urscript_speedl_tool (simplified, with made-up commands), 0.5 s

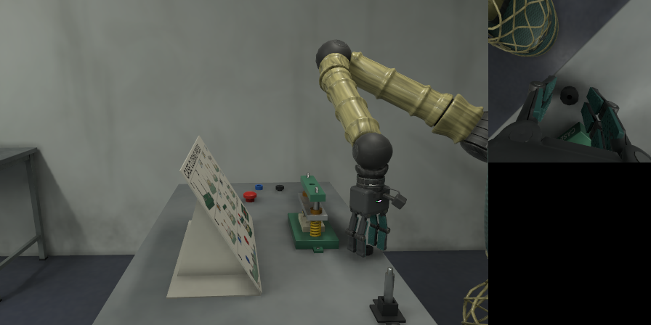R 293 412 880, 0 100 0, -87 0 -49, 57. Camera 439, 0 22 97, 100 2 0

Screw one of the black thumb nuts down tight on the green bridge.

speedl(in_tool([-0.001, 0.001, 0.006, 0.00, 0.00, 0.00]), a=5)
rq_move(230)
